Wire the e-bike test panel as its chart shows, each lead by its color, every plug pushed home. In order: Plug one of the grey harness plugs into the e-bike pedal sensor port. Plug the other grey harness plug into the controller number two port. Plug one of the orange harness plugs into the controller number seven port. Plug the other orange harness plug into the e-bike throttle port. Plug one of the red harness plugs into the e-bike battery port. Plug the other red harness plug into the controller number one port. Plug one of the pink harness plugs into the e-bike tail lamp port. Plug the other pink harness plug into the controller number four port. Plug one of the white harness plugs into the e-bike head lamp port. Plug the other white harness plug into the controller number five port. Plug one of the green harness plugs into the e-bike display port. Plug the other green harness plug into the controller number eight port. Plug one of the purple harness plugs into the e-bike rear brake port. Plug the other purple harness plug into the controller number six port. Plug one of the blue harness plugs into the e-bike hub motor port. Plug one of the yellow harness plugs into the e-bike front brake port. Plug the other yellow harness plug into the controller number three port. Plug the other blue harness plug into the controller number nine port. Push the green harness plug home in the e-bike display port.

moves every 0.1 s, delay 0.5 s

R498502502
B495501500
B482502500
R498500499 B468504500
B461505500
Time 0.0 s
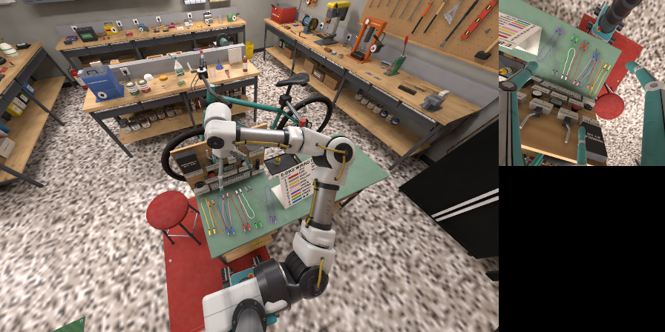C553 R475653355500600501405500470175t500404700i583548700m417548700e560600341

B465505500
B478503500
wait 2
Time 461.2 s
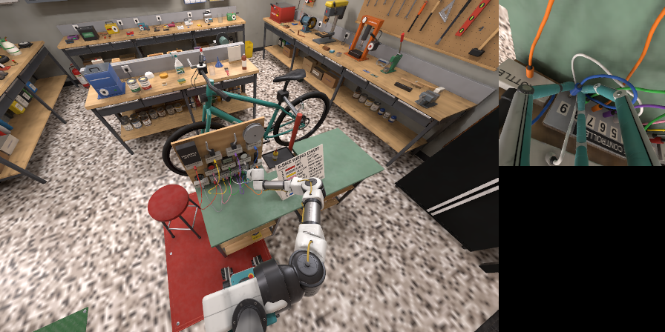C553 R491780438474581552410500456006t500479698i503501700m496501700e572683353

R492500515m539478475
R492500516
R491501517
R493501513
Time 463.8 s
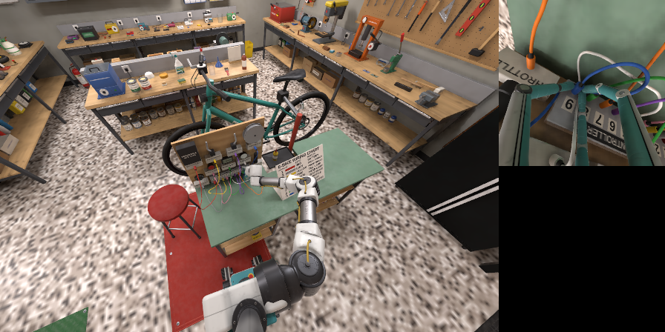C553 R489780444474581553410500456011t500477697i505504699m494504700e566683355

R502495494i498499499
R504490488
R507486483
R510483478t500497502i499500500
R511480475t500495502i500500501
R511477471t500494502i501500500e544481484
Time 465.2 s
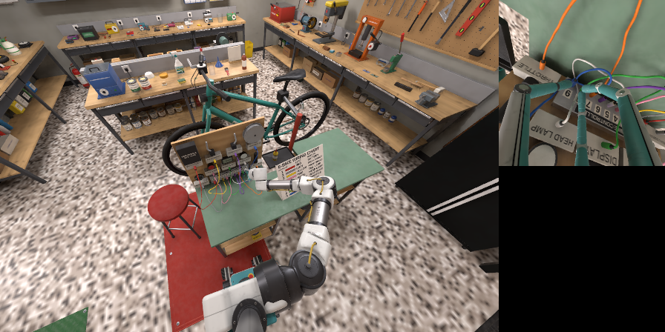C553 R496763424474581553410500456015t500472699i506503699m494504700e587674348

hold
hold
R501494498
R503485493
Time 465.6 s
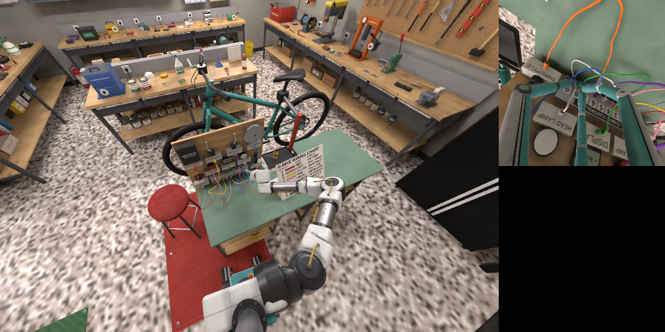C553 R498759419474581553410500456015t500471700i506503699m494504700e591671346

R507470484
R510458477500500499500
R509448470500501497500
R504444465500501495500e525472482
R485450463499502493500e506474497
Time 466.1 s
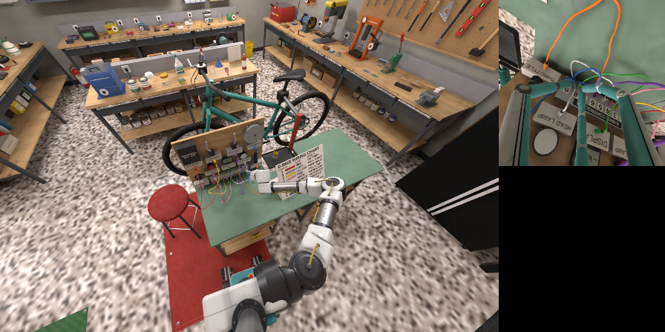C553 R498758419474581552410500456015t500471700i506503699m494504700e592670345

R464459464499502492500e484475514
R444474467499502491500
R433485473499502491500
R430497484500502492500
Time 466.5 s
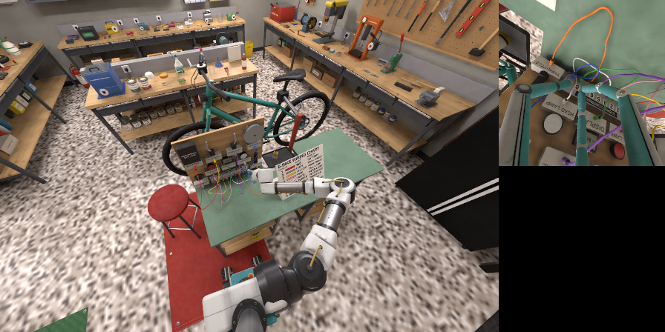C553 R502743410476581553410501456015t500471700i506503699m494504700e599663341

R432507497500502493500
R444518515e446502520
R457527531500501498500e461506512
R469533543e473510507
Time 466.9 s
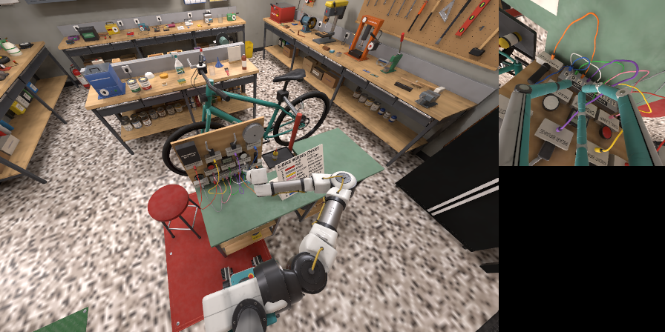C553 R490729398484583553410509458015t500471700i506503699m494504700e585657351

R476536547e480514504
R481533545e486514502
R485528541e490511501
R488523535e492507501
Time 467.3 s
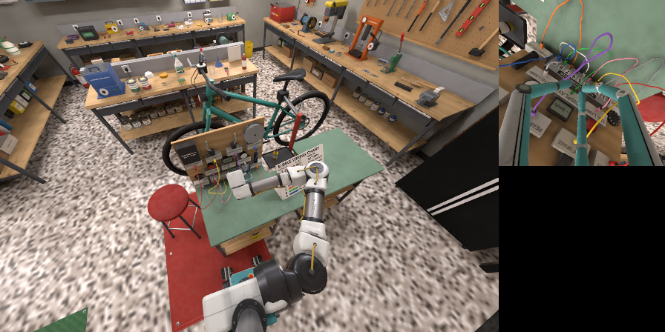C553 R469733399491584553410516460015t500471700i506503699m494504700e563658360

R491519532
R493515527
R494512523
R496508515
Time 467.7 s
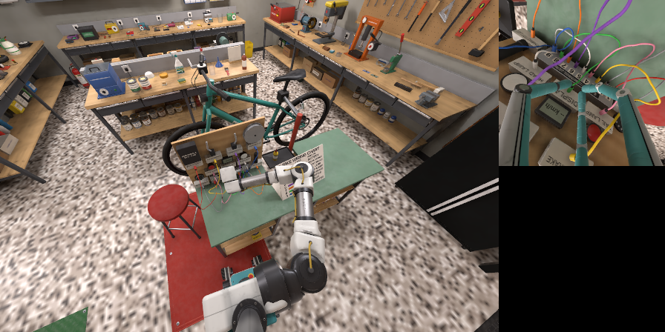C553 R462744414492584553409516461015t500471700i506503699m494504700e553664361

R497505508
hold
hold
hold
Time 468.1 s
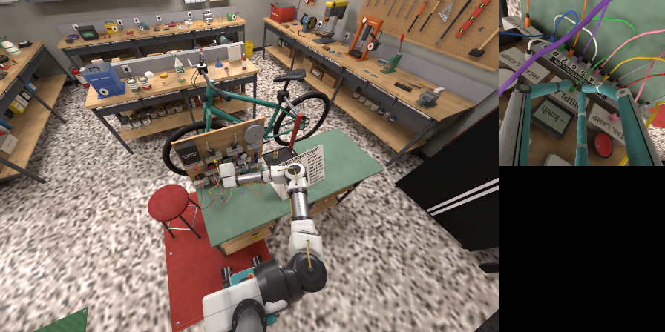C553 R460748422491584553409516460015t500471700i506503699m494504700e548667361

hold
R497506505
R497509509
R496512512
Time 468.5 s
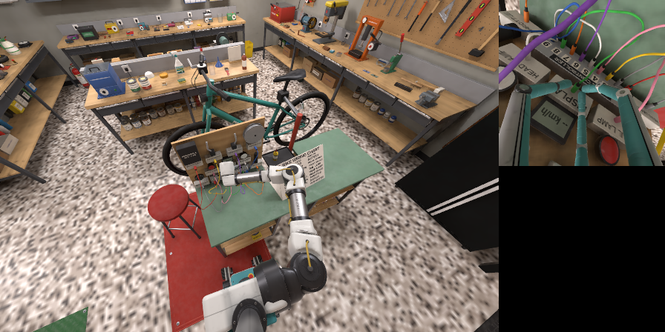C553 R459749425491584553409515460015t500471700i506503699m494504700e548667361

R496512512
R496510509
R497506505
hold
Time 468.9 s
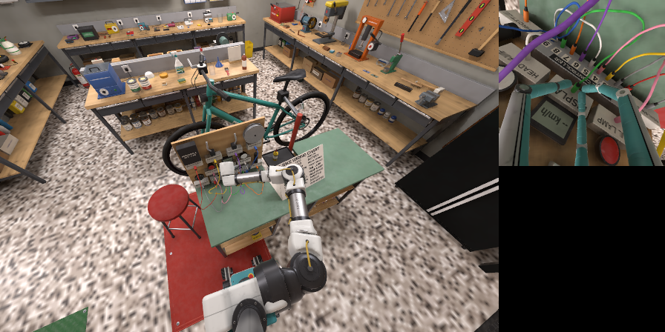C553 R459751426491584553409515460015t500471700i506503699m494504700e547668361

hold
Rt500503500i498499501m503498500
R498501501t500505500i496498501m504498500
Rt500505500i496498500
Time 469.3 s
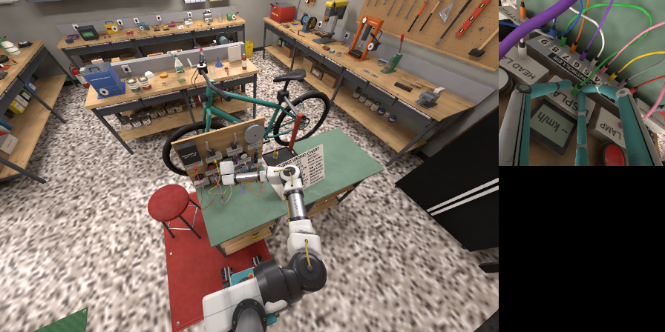C553 R459753428491584553410515460015t500471700i506503699m494504700e545670361

Rt500505500
Rt500505500m503499499
Rt500501500
Rt500510497i484492493m516491493
Rt500522492i471484484m529484484
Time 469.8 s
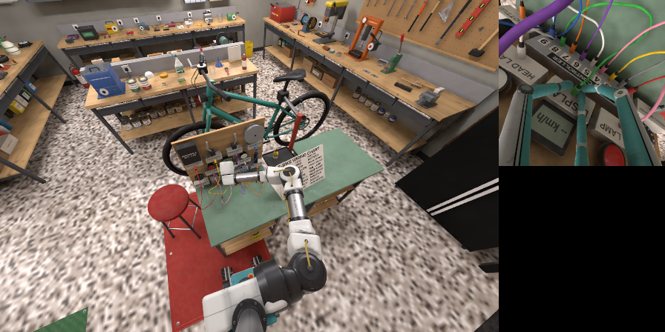C553 R459753428491584553409515460010t500477700i505502701m495502701e545670361

Rt500530488i461479476m539479476
hold
R499502502m538479476
R500503502
R500503503
R499502504
hold
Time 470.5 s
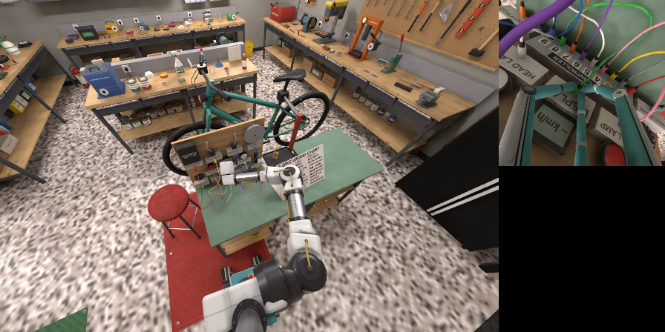C553 R459753428491584553409515460004t500481698i503501700m497501700e545670361

hold
R499503503
hold
R498503505
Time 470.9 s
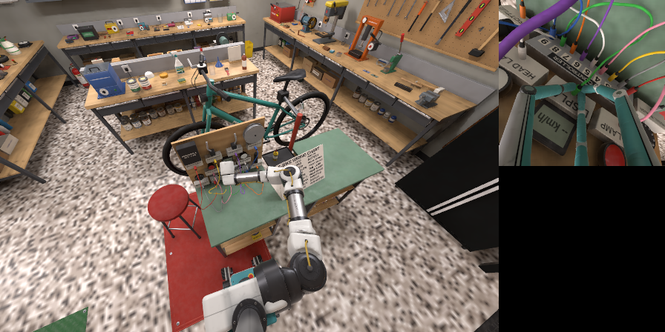C553 R459753429491584553410515460004t500482698i504501700m497501700e545670361

R498503506
R497502508
R497502509
R496502510
R496502510
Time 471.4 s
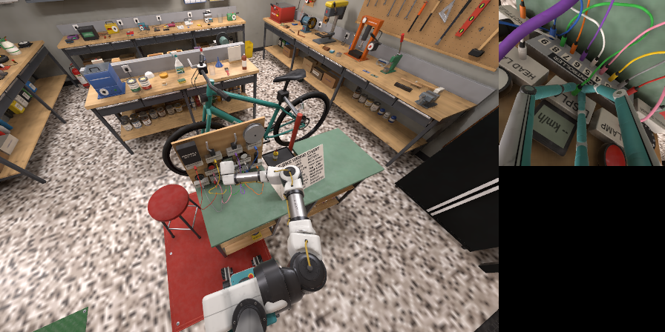C553 R459753429491584553410515460004t500482698i504501700m497501700e545670361

hold
R496501509
hold
hold
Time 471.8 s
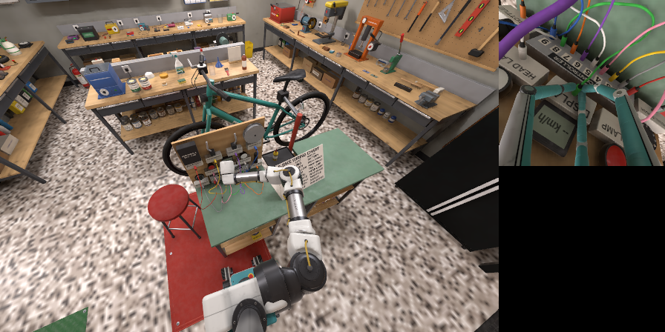C553 R459753430491584553409515460004t500482698i505501700m498502699e544670362

R497502506
R498502504
R498502503i459479475
hold
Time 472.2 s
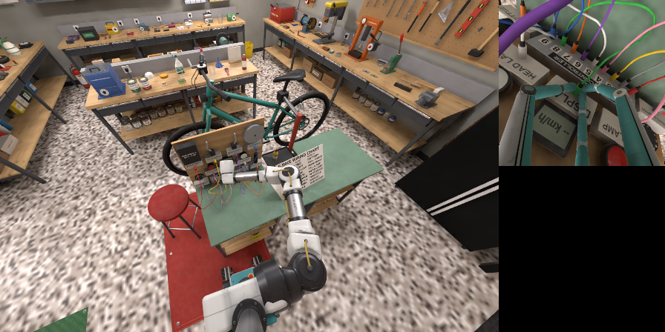C553 R458753431491584553409515461004t500482698i506501700m500502699e543670362

hold
hold
Rt500489500i500502499m495501501
hold
Rt500489500
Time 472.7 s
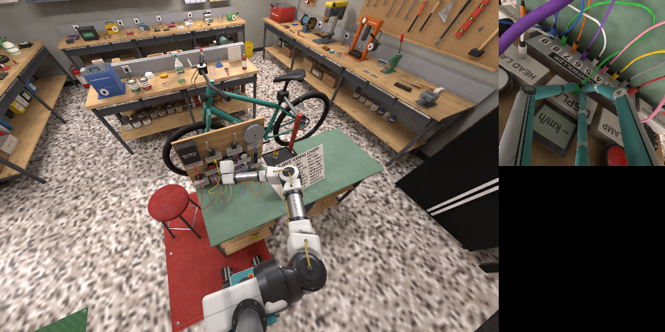C553 R459753430491584553409515461004t500482698i506501700m499502699e544670362

Rt500496501m498501500
Rt500502500m495501500
Rt500504500m494501500
Rm492500501
Rm491500502
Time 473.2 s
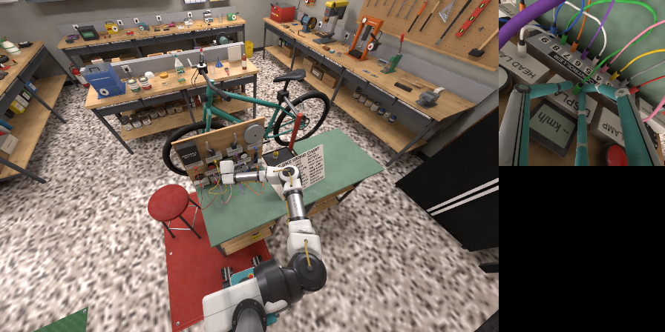C553 R458753430491584553409515460014t500472697i507503700m497503699e544670361

Rm490499503
Rm490499504
Ri499500500
Rm491498503
Rm493498501
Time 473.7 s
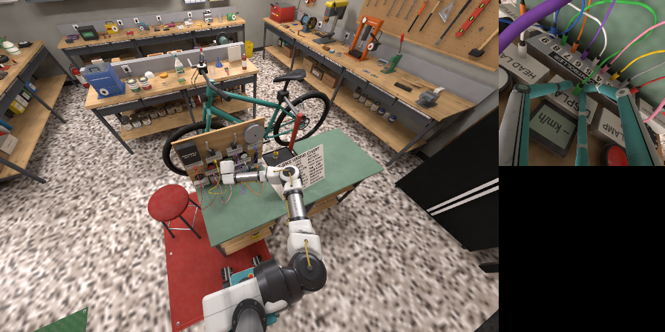C553 R459753430491584553410515460014t500474698i506503700m494503700e545670361

Rm494498499
R498499502m496498498
R498494498m496498498
R500488489m496498498
R502485478m498500500e524482500
R505482467t500500501m502502501
R508478461t500498501m504502501
R511473455t500498501m503501501
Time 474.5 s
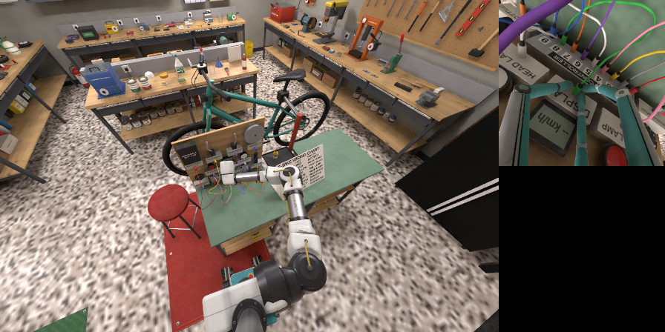C553 R459753429491584554410516460013t500474698i506503700m493502699e545670361

R514468450t500498501
R517465447497503500500e536473494
R518462446494508502500m501500500
R517462446488515504500
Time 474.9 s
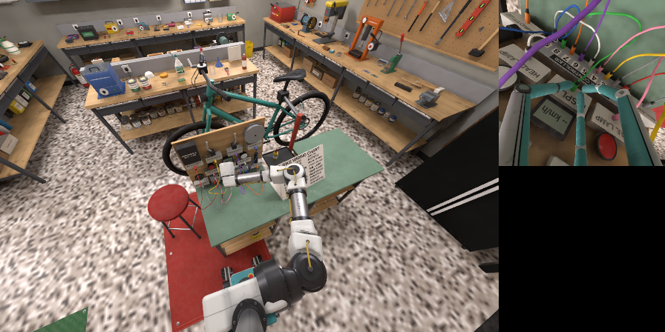C553 R461746419491584554410516460014t500474698i506503700m493503699e551665361

R517462447482524506500
R516463450480529506500
R515467454480530504500e510474496
R512473462483526502500e509475496
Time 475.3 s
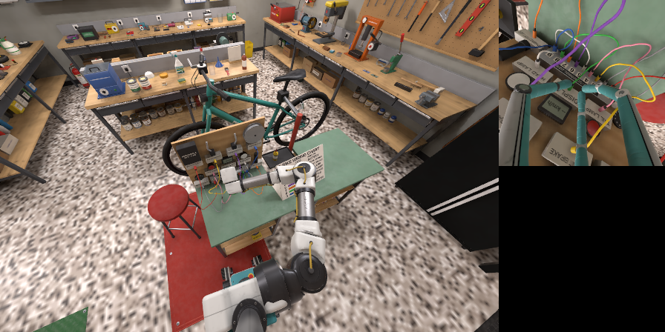C553 R467732399492585551407512464015t500472699i506503700m494503700e560659360

R508481472487520501500
R504488483491513500500
hold
hold
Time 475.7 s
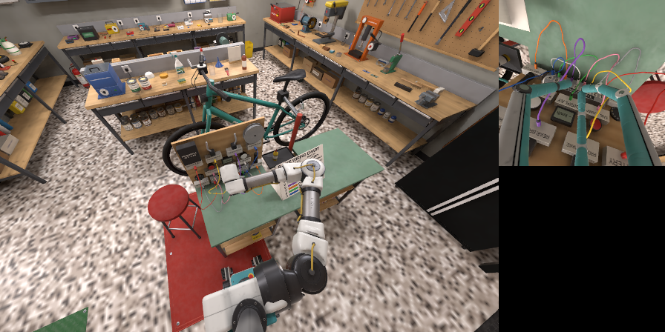C553 R474721381498594534400501494015t500472699i506503700m494503700e564653359

hold
hold
hold
hold
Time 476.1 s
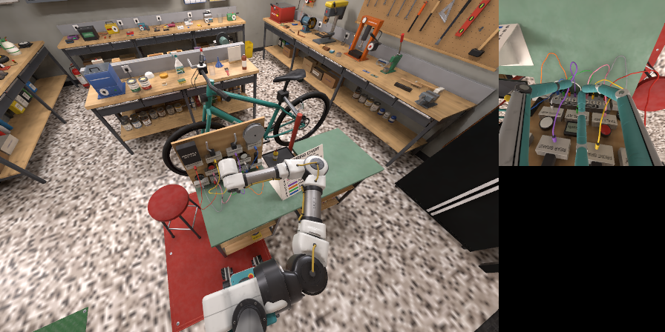C553 R476716374502597525400500508015t500472699i506503700m494503700e564648359

R498501501
R497500501
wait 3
Rt500486500i508505499m492505499
Rt500480502i509505500m491506500
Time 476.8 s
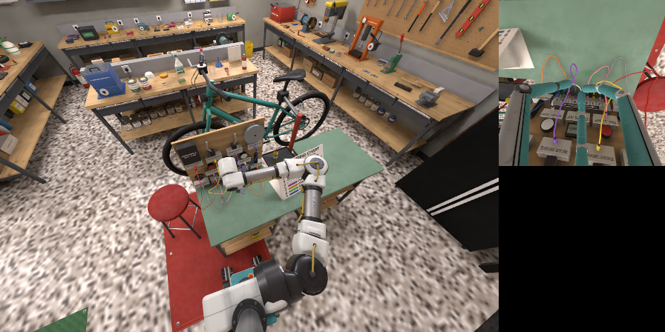C553 R476716374502597525400500509015t500472699i506503700m494503700e564648359

Rt500480502i517510505m483510505
Rt500480500i517510504m483510504
Rt500481500i517510503m483510503
Rt500486500i518510502m482510502
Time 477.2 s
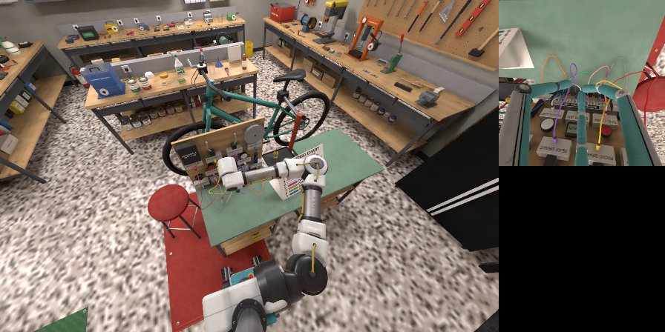C553 R476715374502597525400500509028t500462700i510506699m490506699e563648359

Rt500490500i518510501m482510501
Rt500491500i518510500m482510500
Rt500492501i518510499m482510499
Rt500493500i518511498m482510498
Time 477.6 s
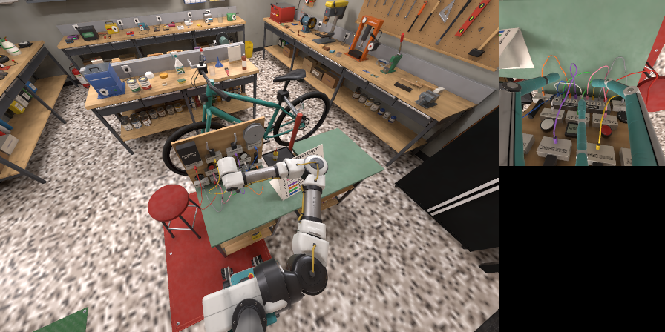C553 R476715374502597525400500509073t500438701i529517704m471517704e563648359

Rt500492500i518511497m482511497
Rt500492500i516509497m485509497
Rt500492500i512507498m489507498
Rt500491498i509505498m492505498
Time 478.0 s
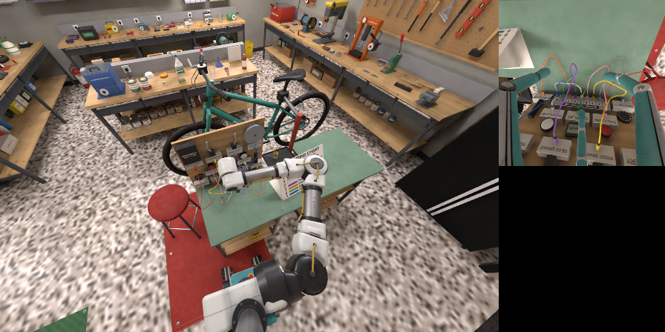C553 R476715374502597525400500509119t500424702i553530705m447530705e563648359

Rt500490498i508505498m493504499
Rm494504499
Ri503502499m495503499
hold
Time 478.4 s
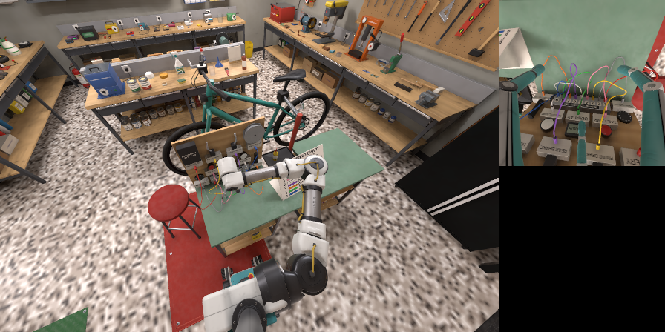C553 R476716374502597525400500509159t500413702i575543702m426543701e563648359

hold
hold
hold
hold
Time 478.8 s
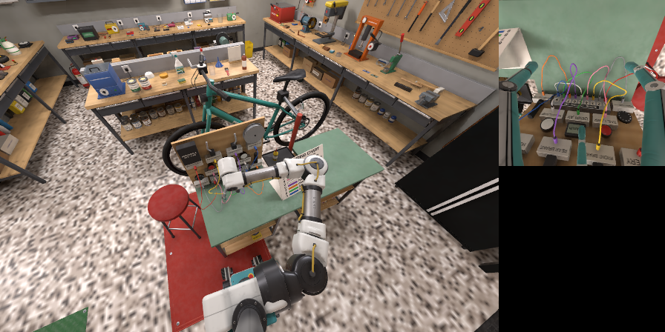C553 R476716374502597525400500509175t500403700i583548700m418548700e563648359

hold
hold
hold
hold
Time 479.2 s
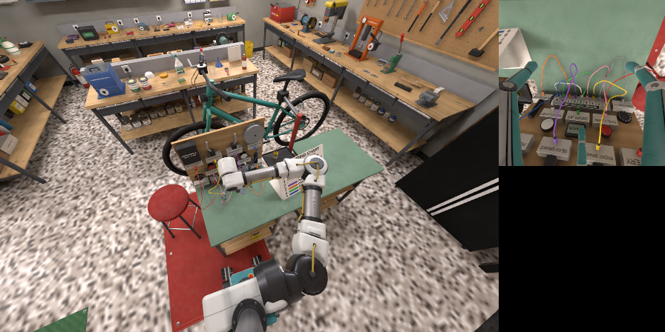C553 R476715374502597525400500509175t500403700i583548699m417548699e563648359

hold
hold
hold
hold
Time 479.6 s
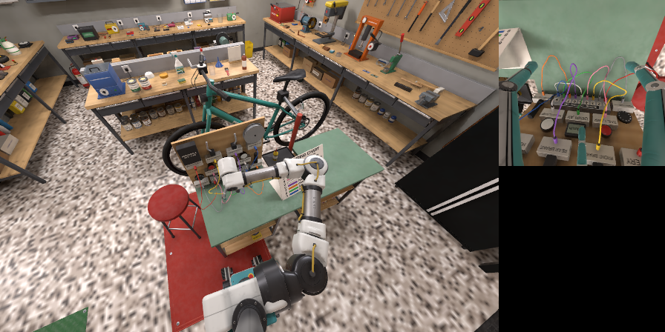C553 R476715374502597525400500509175t500403700i583548699m417548699e563648359

done
